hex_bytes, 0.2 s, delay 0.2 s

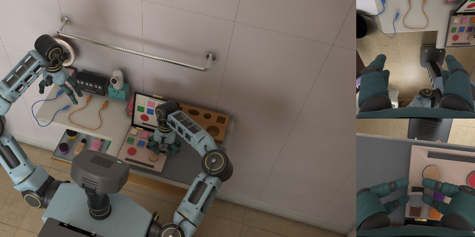R 22 1491 894, -3 97 -25, -99 1 17, 21, tips 19 -18 109, 19 18 109, -19 20 110, -19 -20 110. L -354 1204 962, 0 100 0, 95 0 -32, 112, tips 19 66 131, 19 -66 131, -19 -66 131, -19 66 131. Base. Camera 1525, 5 81 58, 100 -6 0

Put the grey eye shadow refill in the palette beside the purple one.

802804828800800800D03800800800800800800800800800800800800800800800800800800000800800800800800800800800800800800800800800800
